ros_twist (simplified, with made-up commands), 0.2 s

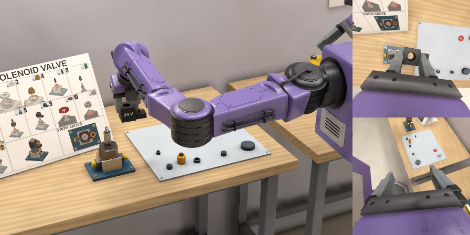R 304 29 1173, 19 72 -67, 98 -13 14, 94. L 460 584 1034, 46 -1 -89, -1 -100 0, 42. Base. Camera -1035 912 1782, 85 -27 -46, -31 -95 -2

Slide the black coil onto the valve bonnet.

right_twist: {linear: {x: 0.000, y: 0.000, z: 0.000}, angular: {x: 0.00, y: 0.00, z: 0.00}}
right_gripper: {position: 0.094}
left_twist: {linear: {x: -0.039, y: 0.154, z: 0.010}, angular: {x: -0.01, y: 0.00, z: 0.20}}
left_gripper: {position: 0.036}
cmd_vel: {linear: {x: 0.000, y: 0.000}, angular: {z: 0.00}}
